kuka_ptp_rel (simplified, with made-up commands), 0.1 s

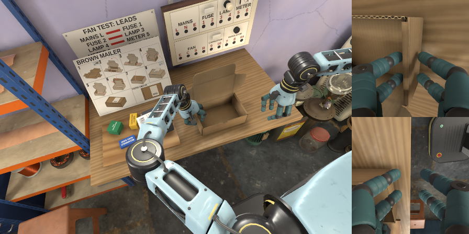R joints 90 56 -92 125 -89 79 75, 388 -136 914, 2 17 -99, -99 11 0, 26, tips 19 -21 131, 19 21 131, -19 22 131, -19 -22 131. L joints 86 33 -102 74 -71 65 118, 549 111 834, -4 -34 -94, 11 93 -34, 20, tips 19 18 131, 19 -18 131, -19 -18 131, -19 18 131. Torso joints 653. Base. Camera 110 311 1559, 56 -13 -82, -40 -91 -12

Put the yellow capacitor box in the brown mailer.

R: GRIP(26.2)
L: PTP_REL {A1 0.58, A2 0.20, A3 0.17, A4 0.39, A5 0.15, A6 0.51, A7 0.31}
L: GRIP(28.2)
L: SET_thumb({thumb_x 0.0, thumb_y 1.9, thumb_z -0.1})
L: SET_index({index_x 0.0, index_y -1.8, index_z 0.0})
L: SET_middle({middle_x 0.0, middle_y -1.8, middle_z 0.0})
L: SET_ring({ring_x 0.0, ring_y 2.2, ring_z -0.1})
